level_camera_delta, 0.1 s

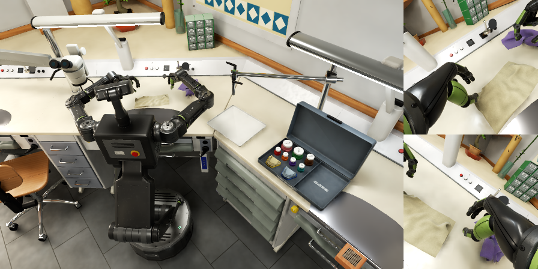R -293 1128 1618, -29 95 13, -25 -21 95, 31, tips 15 24 124, 24 70 125, 6 70 126, -10 40 66, -21 39 59. L -543 1126 1599, 28 96 6, -27 14 -95, 32, tips 15 -23 124, 23 -71 125, 7 -71 125, -10 -40 66, -21 -39 59. Base. Camera 1235, -4 71 70, 100 6 0

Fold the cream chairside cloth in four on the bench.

R500500500500500500499t500500500i500500500m500500500r500500500l500500500 L510504498500513503505t500503500i500497500m500498500r500500500l500500500 B500500500
